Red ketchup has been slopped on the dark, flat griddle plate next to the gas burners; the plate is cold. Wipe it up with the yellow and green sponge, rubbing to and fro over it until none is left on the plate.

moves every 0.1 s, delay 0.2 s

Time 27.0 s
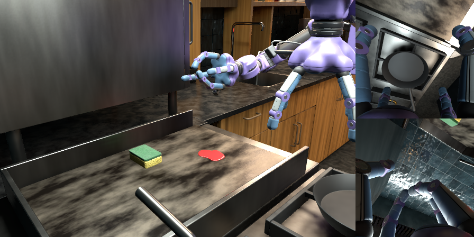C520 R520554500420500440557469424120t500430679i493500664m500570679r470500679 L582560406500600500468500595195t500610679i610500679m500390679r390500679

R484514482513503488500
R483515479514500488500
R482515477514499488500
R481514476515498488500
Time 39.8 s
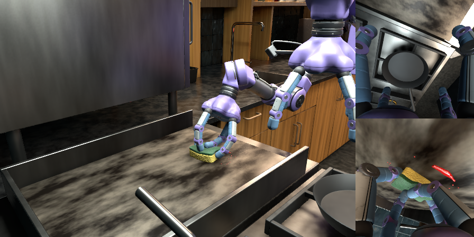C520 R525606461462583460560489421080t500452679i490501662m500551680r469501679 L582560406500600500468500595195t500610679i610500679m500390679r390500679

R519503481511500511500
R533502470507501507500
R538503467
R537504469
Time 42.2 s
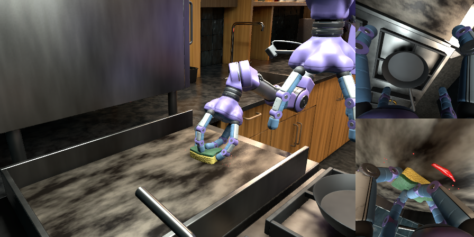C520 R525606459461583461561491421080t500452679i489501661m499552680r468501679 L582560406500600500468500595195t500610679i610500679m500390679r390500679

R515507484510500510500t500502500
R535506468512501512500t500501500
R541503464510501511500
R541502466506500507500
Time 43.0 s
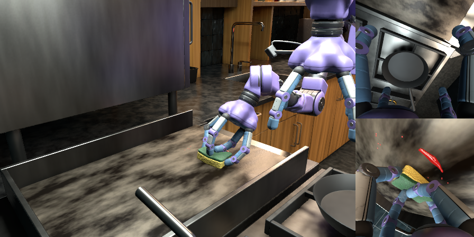C520 R535606450448581472560512421080t500450680i489499661m499550680r468499679 L582560406500600500468500595195t500610679i610500679m500390679r390500679

R460502537491500488500
R461502539494500492500
R465503540
R476503529 L500500500
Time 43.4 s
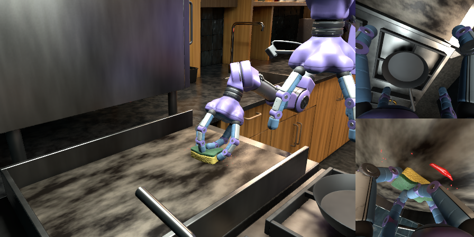C520 R526606459460583461560492421080t500452679i489501661m499552680r468501679 L582560406500600500468500595195t500610679i610500679m500390679r390500679

R489503513t500502500
R496503504501500499500t500501500
hold
hold
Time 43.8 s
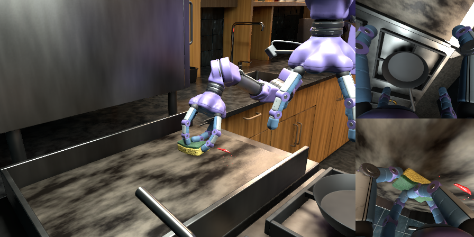C520 R517605471462583459560488421080t500452679i490501662m499552680r468501679 L582560406500600500468500595195t500610679i610500679m500390679r390500679

R499504501
hold
hold
R511505494504500503500
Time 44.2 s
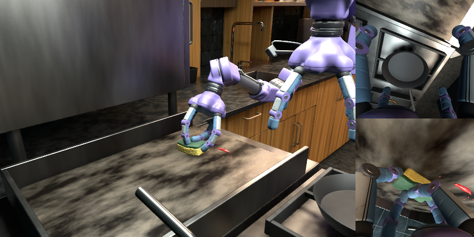C520 R517605471463583459560488421080t500452679i490501662m499552680r468501679 L582560406500600500468500595195t500610679i610500679m500390679r390500679

R529508483509500509500
R541506473511500512500
R543503467510500511500
R541503466507500507500 L499500500
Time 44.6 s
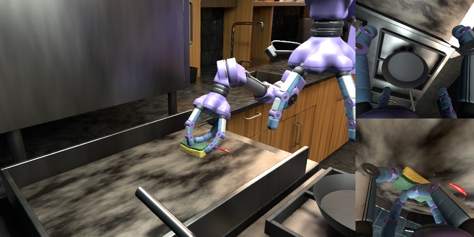C520 R522606468458583464561497421081t500450679i489500661m499551680r468499679 L582560406500600500469500595195t500610679i610500679m500390679r390500679

R540503468
R521504486498500497500
R492506511493500491500
R470506529491500488500
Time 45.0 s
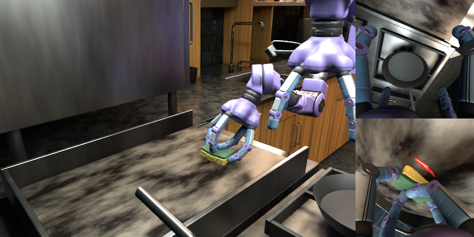C520 R538606454448581472561511421080t500450680i489499661m499550680r468499679 L582559406500600500468500595195t500610679i610500679m500390679r390500679

R461503536491500488500
R460502537493500490500
R463502539 L500501500
R480504528502500501500
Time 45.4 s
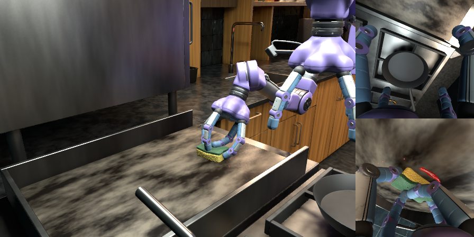C520 R531606462459583462561493421080t500452679i489501661m499552680r468501679 L582559406500600500468500595195t500610679i610500679m500390679r390500679

R509507502507500507500
R532507480510500511500
R540504471511500511500
R540502468509500509500
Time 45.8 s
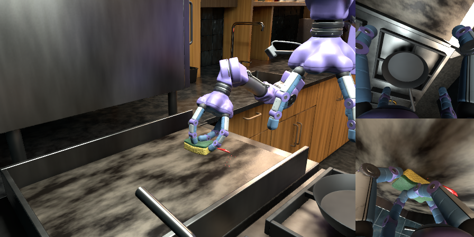C520 R524606472459583462561495421081t500451679i489500661m499551680r468500679 L582560406500600500469500595195t500610679i610500679m500390679r390500679

R540503468 L499500500
R531503476501501500500
R505505499496500494500
R481507519492500489500
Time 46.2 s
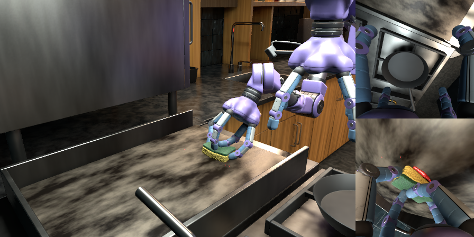C520 R540606459448581472561511421080t500450680i489499661m499550679r468499679 L582560406500600500468500595195t500610679i610500679m500390679r390500679

R466505531491500488500
R461502534492499489500
R460501536494499492500 L500500500
R463502535 L500500500
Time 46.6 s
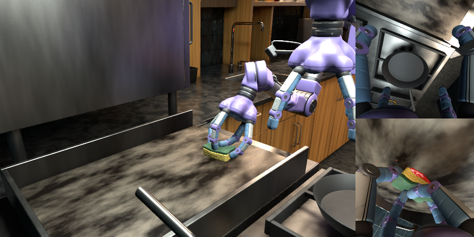C520 R537606464457583464561497420080t500452679i489501661m499552680r468501679 L582560406500600500468500595195t500610679i610500679m500390679r390500679

R485505517503500503500
R513507491508501509500
R532506474511501511500
R538504469510500510500
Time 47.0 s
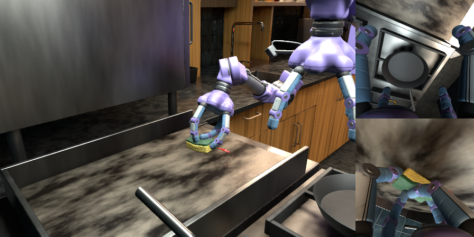C520 R525606476461583460561491421080t500452679i490501661m500552680r468501679 L582560406500600500469500595195t500610679i610500679m500390679r390500679

R537502467508500508500
R537502466 L499500500
R526503475500500499500
R498506498495500493500
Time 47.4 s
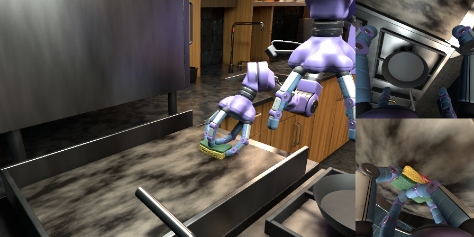C520 R538606464449581471561510421080t500450680i489499661m499550680r468499679 L582559406500600500468500595195t500610679i610500679m500390679r390500679

R475507517492500489500
R464504529491500488500 L499501501
R460502533492500489500
R460502536495500493500 L500500500
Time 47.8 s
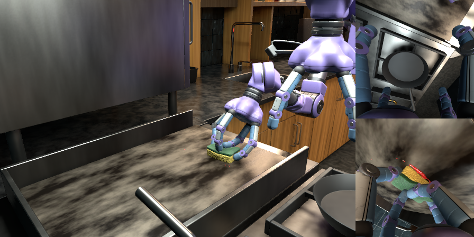C520 R540606461455582466561501421080t500451679i489501661m499551680r468501679 L582559406500600500468500595195t500610679i610500679m500390679r390500679

R464503534
R487505514504500503500
R515507489509500509500t500501500
R533506474510500512500
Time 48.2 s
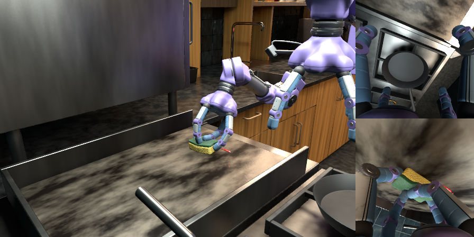C520 R525606475463583459560488421080t500453679i490501661m500552680r468501679 L582559406500600500468500595195t500610679i610500679m500390679r390500679

R538503469509500510500
R537502467508500507500t500502499
R536503465 L500501500
R523504476500500499500
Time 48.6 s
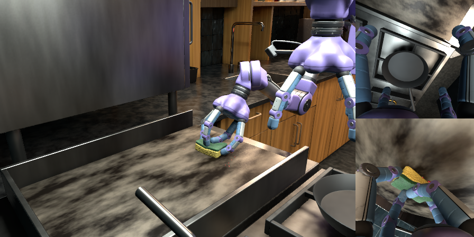C520 R534606467451581469561507421080t500450680i489499661m499550680r468499679 L582559406500600500468500595195t500610679i610500679m500390679r390500679

R495506500494500493500
R473506519491500489500
R463504529491500488500
R460502533492500489500t500502500
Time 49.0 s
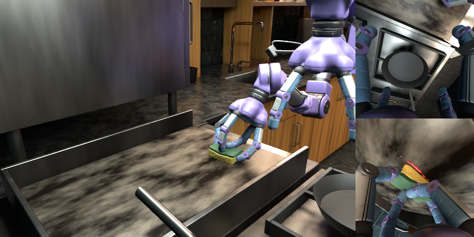C520 R542606458451582469561506421081t500450679i489500661m499550680r468499679 L583560406500600500468500595195t500610679i610500679m500390679r390500679

R460502535495500493500 L499500500
R463502533
R475503522t500501500 L500500499
Rt500502500
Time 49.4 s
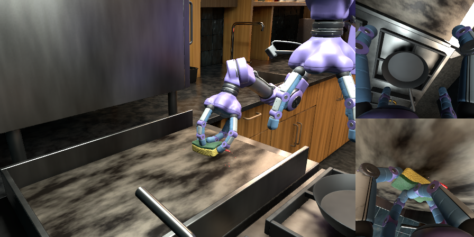C520 R528606471462583459560488421080t500452679i490501661m500552680r468501679 L582560406500600500469500595195t500610679i610500679m500390679r390500679

Rt500501500
Rt500501500
hold
hold
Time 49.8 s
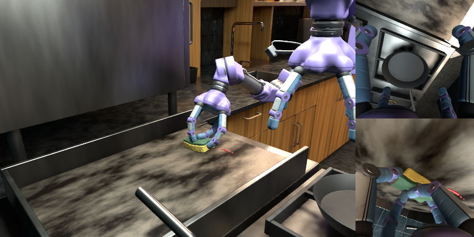C520 R522606476463583459560488421080t500452679i490501662m500552680r469501679 L582560406500600500469500595195t500610679i610500679m500390679r390500679

R496487502501499501500 L500500500
R492470503502498502500
R486457504503497502500
R481453505503496503500t500502499
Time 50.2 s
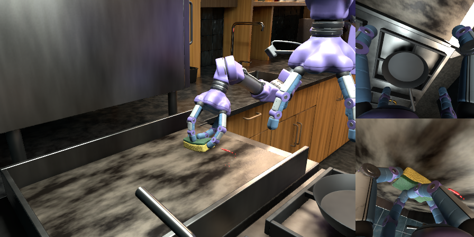C520 R521604477462583459561489421080t500452679i491501663m500552680r469501679 L582560406500600500468500595195t500610679i610500679m500390679r390500679

R476454506503495504500
R474457507503496504500
R475462507503497503500
R478470506502497503500
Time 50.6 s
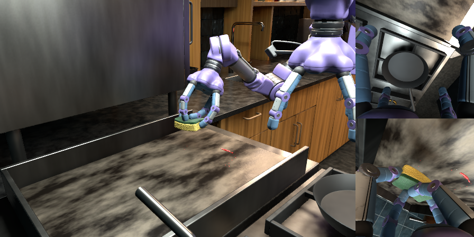C520 R514585479461583460566495425081t500451679i492500664m500551680r470500679 L582560406500600500468500595195t500610679i610500679m500390679r390500679

R487483504
R496495501
hold
hold
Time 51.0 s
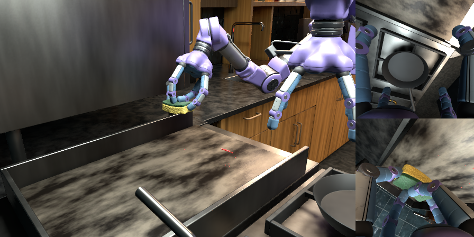C520 R505572482460583461569500428081t500451679i493500664m500551680r470500679 L582560406500600500468500595195t500610679i610500679m500390679r390500679

hold
R515505495
R530511490
R539515487500501500500
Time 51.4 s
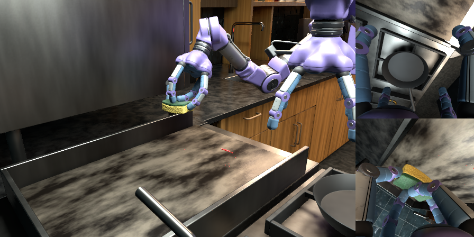C520 R505572482460583461569500428081t500451679i493500664m500551680r470500679 L582560406500600500468500595195t500610679i610500679m500390679r390500679

R541518486
R542521485
R542523486
R540526487500501499500
